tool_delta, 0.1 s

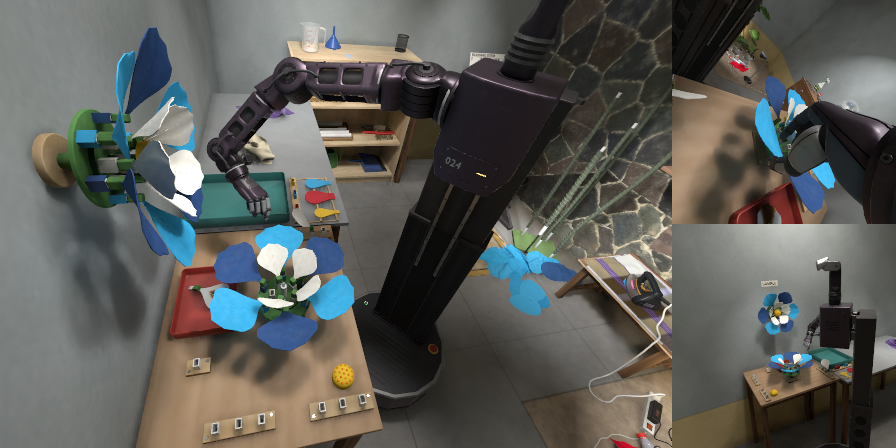R -160 605 630, 8 97 -25, 84 -20 -51, 16, tips 13 19 105, 13 60 106, 5 36 62, -8 34 55, -18 33 50. Base. Camera 809, 7 70 71, 100 -10 0

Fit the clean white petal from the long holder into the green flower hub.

R543518511497514451500t500500500i500500500m500500500l500500500 B500500500
